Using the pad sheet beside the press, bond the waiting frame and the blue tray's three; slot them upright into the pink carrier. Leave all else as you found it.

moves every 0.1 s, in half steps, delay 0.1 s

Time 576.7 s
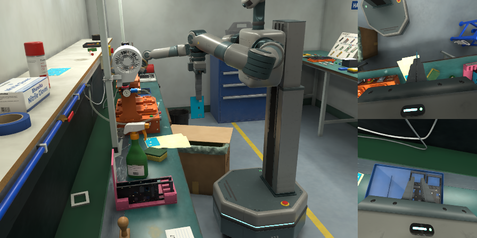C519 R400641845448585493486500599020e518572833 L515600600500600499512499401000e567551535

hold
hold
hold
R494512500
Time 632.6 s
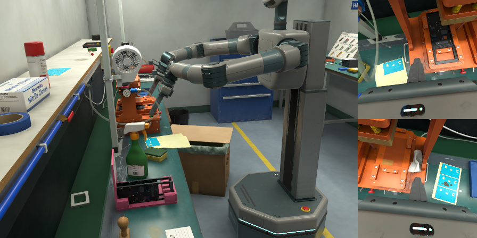C519 R443633731450587493487500599000e529571803 L455632646450586493487500599000e531568577

hold
hold
hold
hold
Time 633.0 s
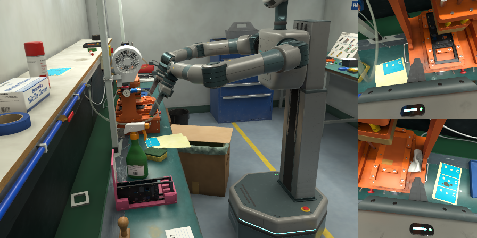C519 R443633731450586493487500599000e529571802 L455633646450586493487500599000e531568577

hold
hold
hold
hold
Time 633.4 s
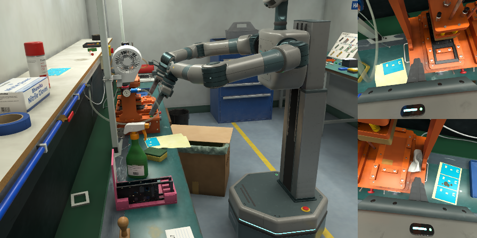C519 R443633731450586493487500599000e529571802 L455633646450586493487500599000e531568577

hold
hold
hold
hold
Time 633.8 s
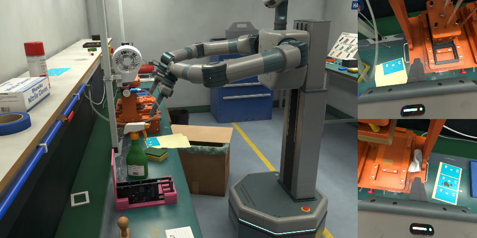C519 R443633731450587493487500599000e529571802 L455633646450586493487500599000e531568577

hold
hold
hold
R500504498 L502508498
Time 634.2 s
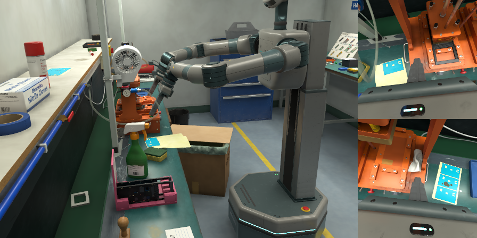C519 R443633731450587493487500599000e529571802 L455633646450586493487500599000e531568577

R500488498 L504494498
R500470498 L508478497
R500450498 L512460499
R504432498 L514442501
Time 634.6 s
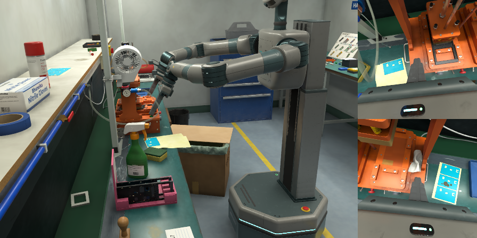C519 R443632731451587493487500599000e528571802 L455632646450586493487500599000e531567577

R517418491496500500500e498462504 L516428505
R533414482490500501510 L515428511500500498510
R562420464480500497508 L503438538501500490509
R587428446470500496504 L488452567503500482514e465462581
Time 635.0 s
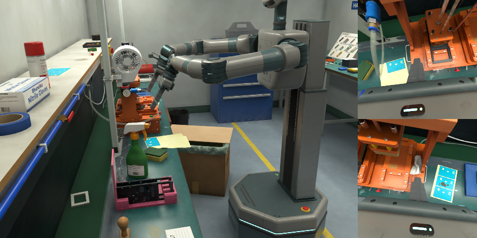C519 R444621730451587492487502599008e529565804 L457622646450587493487500599003e531562576

R608434435462500495500 L476466592504500474500
R618436430458500495505e537500544 L471478600504500472503
R621436426455500493500e537496544 L474488588502500476500
R623436424455500493505 L481492569503500482500
